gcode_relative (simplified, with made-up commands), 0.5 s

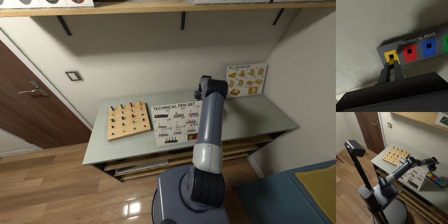R 650 -236 915, -1 0 -100, -11 -99 0, 14. Base. Head -9 49. Camera 19 139 1598, 64 -11 -76, -16 -99 0

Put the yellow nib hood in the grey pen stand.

G91 G1 X-0.1 Y-1.8 Z-4.5 A0.0 B0.0 C0.0 S0.1
